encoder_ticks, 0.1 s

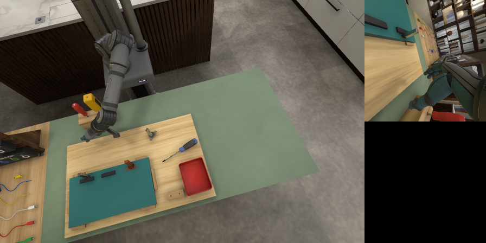R joints 143 -53 122 86 -5 60 60, 496 -147 983, -37 -19 -91, 30 -95 8, 70, tips 13 -2 104, 18 81 106, 4 80 105. Torso joints 583. Base. Camera 920 246 1774, -43 4 -90, 25 96 -8
3672,1447,3431,3032,1994,2730,2727,70,13,-2,104,18,81,106,4,80,105,583,0,0,2048

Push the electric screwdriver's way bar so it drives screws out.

3671,1410,3443,3017,1926,2847,2593,70,13,-2,104,18,81,106,4,80,105,583,0,0,2048
